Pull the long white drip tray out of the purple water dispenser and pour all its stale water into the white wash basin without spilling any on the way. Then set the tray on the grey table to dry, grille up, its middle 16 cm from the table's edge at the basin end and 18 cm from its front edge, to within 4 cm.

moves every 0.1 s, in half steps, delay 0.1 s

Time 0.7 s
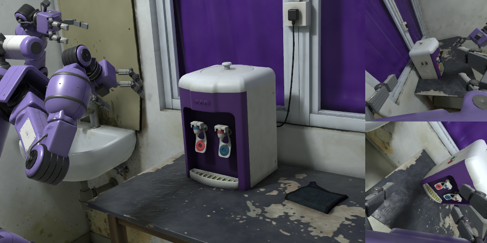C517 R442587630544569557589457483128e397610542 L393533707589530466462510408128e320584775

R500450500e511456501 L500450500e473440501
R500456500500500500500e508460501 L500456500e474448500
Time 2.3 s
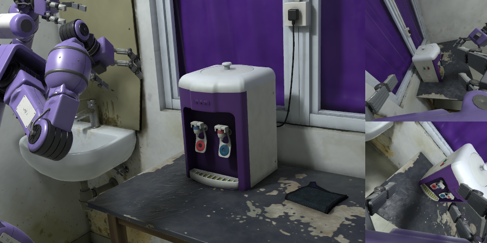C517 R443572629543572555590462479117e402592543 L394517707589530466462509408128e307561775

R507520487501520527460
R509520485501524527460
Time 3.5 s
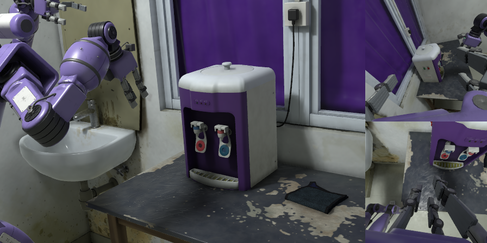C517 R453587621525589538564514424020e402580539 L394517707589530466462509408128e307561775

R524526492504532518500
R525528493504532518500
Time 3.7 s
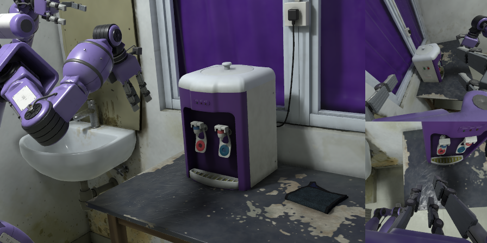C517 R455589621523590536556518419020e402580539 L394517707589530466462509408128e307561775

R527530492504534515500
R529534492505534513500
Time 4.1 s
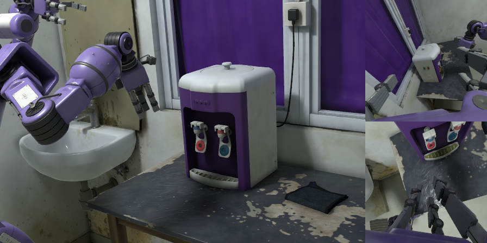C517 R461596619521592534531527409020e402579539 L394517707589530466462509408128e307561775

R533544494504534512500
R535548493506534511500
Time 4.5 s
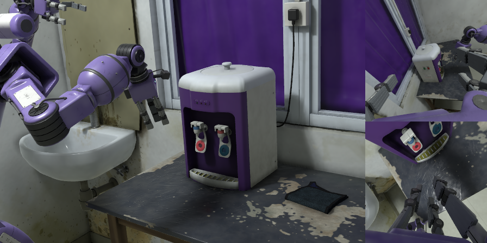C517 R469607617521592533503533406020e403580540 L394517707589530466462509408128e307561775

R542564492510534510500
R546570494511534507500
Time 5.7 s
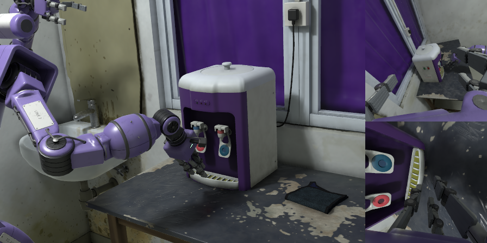C517 R499651616536582544448557436020e403606550 L394517707589530466462509408128e307561775

hold
R500500500
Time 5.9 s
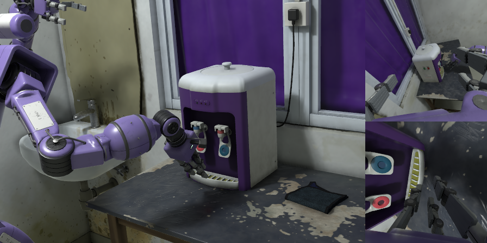C517 R500652616536582544448557437020e403606550 L394517707589530466462509408128e307561775

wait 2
R501502502
R502504506
R505508513497500502500
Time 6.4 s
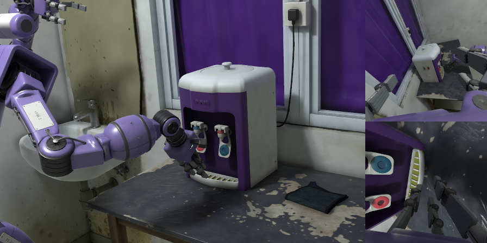C517 R500652616536582544448557437020e403606550 L394517707589530466462509408128e307561775

R508514524494500505500
R512520534492500506500
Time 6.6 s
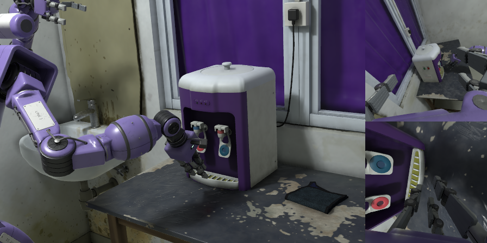C517 R500653617536583543448556436020e404606551 L394517707589530466462509408128e307561775

R512524539491500507500
R514526540491502507500
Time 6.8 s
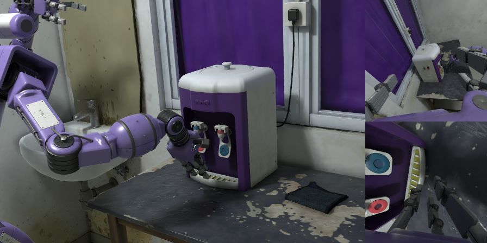C517 R502656622533585540446552434020e411606555 L394517707589530466462509408128e307561775

R514526540491502507500
R514528535491500507500
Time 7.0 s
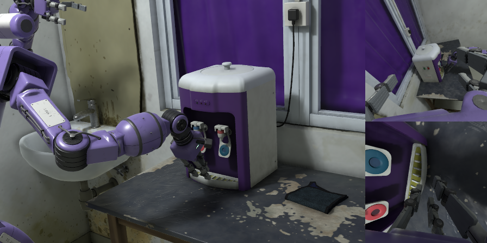C517 R503658625531587538445549433020e413606557 L394517707589530466462509408128e307561775

R515530532494500505500
R511530524497500502500
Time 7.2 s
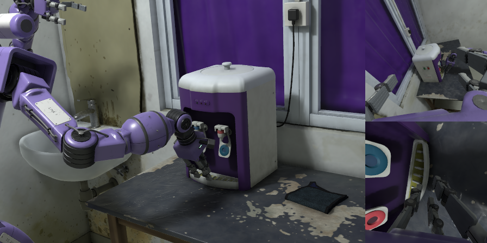C517 R505661629528589535443545431020e418605561 L394517707589530466462509408128e307561775

R508530517498500501500
R509526511
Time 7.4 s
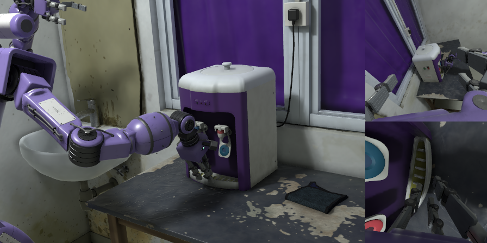C517 R506666633527590533442543430020e421607565 L394517707589530466462509408128e307561775

R506520508
R504512505
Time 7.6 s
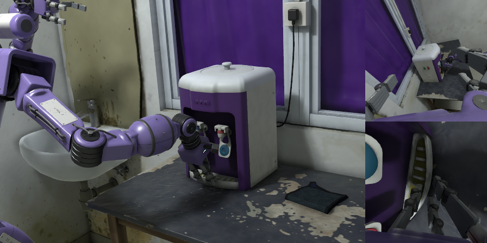C517 R507668634527590533442543430020e421608566 L394517707589530466462509408128e307561775

R501510502
hold
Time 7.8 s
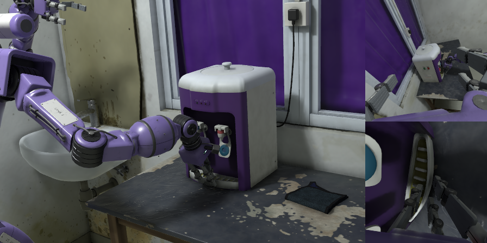C517 R508668634528590533443543430020e421608567 L394517707589530466462509408128e307561775

hold
hold
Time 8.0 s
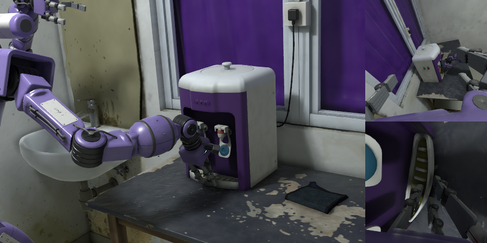C517 R508668634528590533443543431020e421608567 L393517707589530466462509408128e307561775

hold
R499510498498500501480
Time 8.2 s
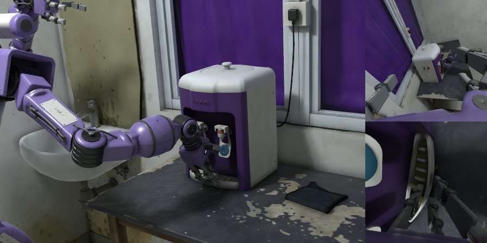C517 R508668635528590533443544431020e421608567 L394517707589530466462509408128e307561775

hold
hold
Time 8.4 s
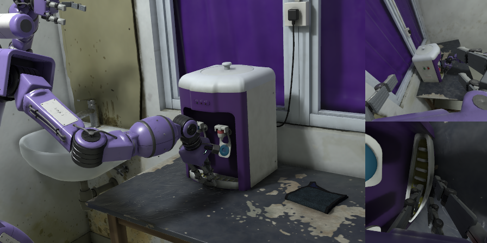C517 R508668635528590533443544431020e421608567 L394517707589530466462509408128e307561775

hold
hold
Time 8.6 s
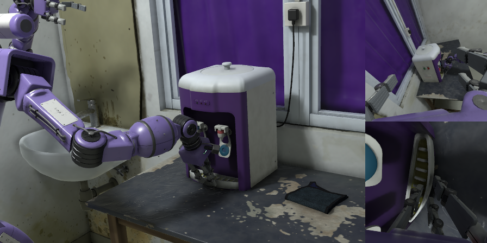C517 R508668635528590534443544431018e421608567 L394517707589530466462509408128e307561775

hold
hold
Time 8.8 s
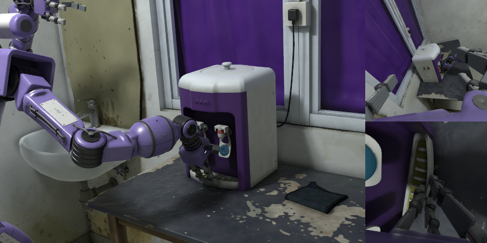C517 R508669634528590533443544431007e421608567 L394517707589530466462509408128e307561775

hold
hold
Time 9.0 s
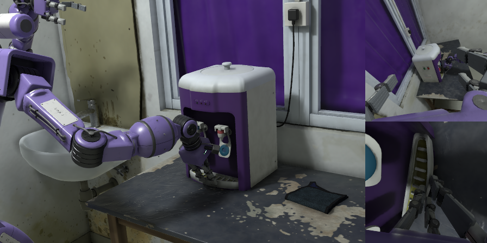C517 R508669634528590533443543430007e421608567 L394517707589530466462509408128e307561775

R499504498
R496502495
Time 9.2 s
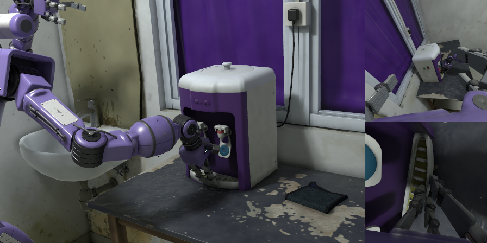C517 R508669634528590533443543430007e421608567 L394517707589530466462509408128e307561775

R494500492
R489498489
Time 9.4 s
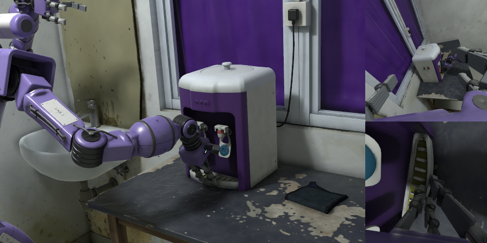C517 R507669634528590533443543430007e421608566 L394517707589530466462509408128e307561775

R485498484
R482498476
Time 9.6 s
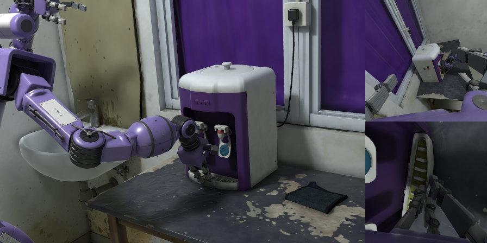C517 R506669633527590533442543430007e420608565 L394517707589530466462509408128e307561775

R475498469
R470494465
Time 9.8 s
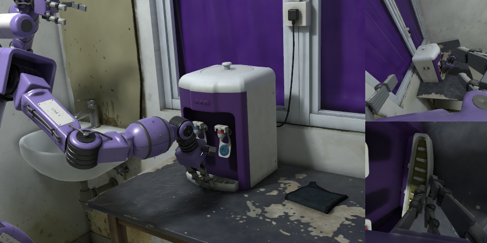C517 R503669628527590533442543430007e417607561 L394517707589530466462509408128e307561775

R469490463
R470488465
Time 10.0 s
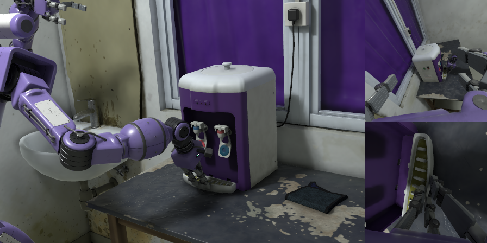C517 R500668625528590533443543430007e415607559 L394517707589530466462509408128e307561775

R475484469
R480482475
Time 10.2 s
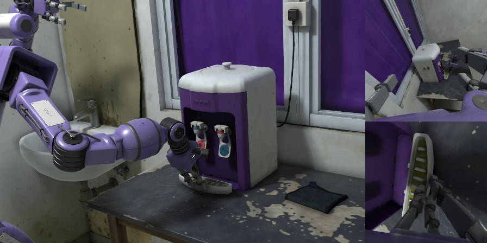C517 R497666622528590533442543430007e411606555 L394517707589530466462509408128e307561775

R485486481
R490490487
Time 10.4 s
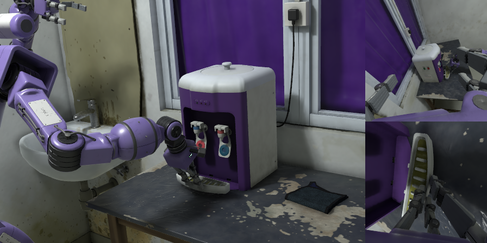C517 R495664619528590533443543430007e409604553 L394517707589530466462509408128e307561775

R495494494
hold
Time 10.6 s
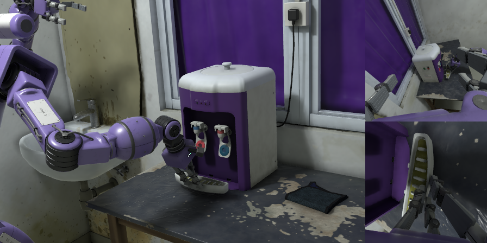C517 R494663618528590533443543430007e407603551 L394517707589530466462509408128e307561775

hold
hold
